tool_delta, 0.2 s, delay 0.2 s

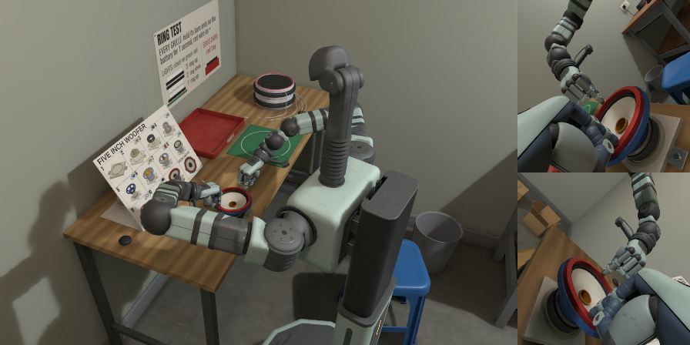R -41 989 1194, -25 94 -22, -70 -33 -63, 0, tips 18 37 67, 14 40 105, 5 36 62, -9 34 56. L -133 989 1110, 25 94 21, -70 33 -64, 0, tips 18 -37 68, 15 -40 105, 5 -37 63, -9 -34 55. Base. Camera 1089, 0 61 79, 100 -1 0

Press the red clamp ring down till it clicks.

R500498506t500500500i500500500m500500500r500500501 L501502505t500500500i500500500m500500500r500500500 B500500500
